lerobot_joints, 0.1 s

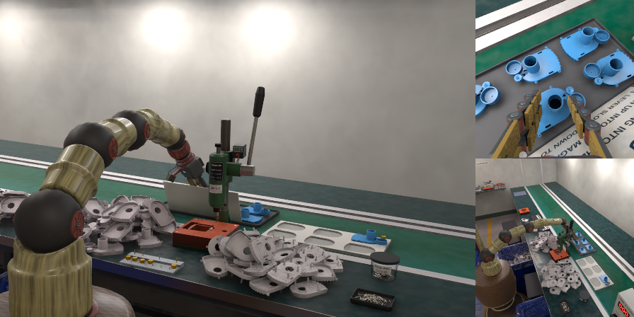R joints -16 59 19 30 -29 52 59, 961 148 58, 46 -27 -84, -49 -87 1, 44. Torso joints 73. Base. Camera -725 -763 596, 89 42 -20, 43 -90 3
{"j1.pos": -15.5, "j2.pos": 58.5, "j3.pos": 18.7, "j4.pos": 29.7, "j5.pos": -29.0, "j6.pos": 52.5, "j7.pos": 58.6, "grip.pos": 33, "t1.pos": 73.3, "forward.pos": 0.0, "left.pos": 0.0, "turn_left.pos": 0.0}

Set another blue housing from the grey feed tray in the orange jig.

{"j1.pos": -15.2, "j2.pos": 60.4, "j3.pos": 18.2, "j4.pos": 28.6, "j5.pos": -29.0, "j6.pos": 51.7, "j7.pos": 58.6, "grip.pos": 33, "t1.pos": 73.4, "forward.pos": 0.1, "left.pos": 0.0, "turn_left.pos": 0.0}
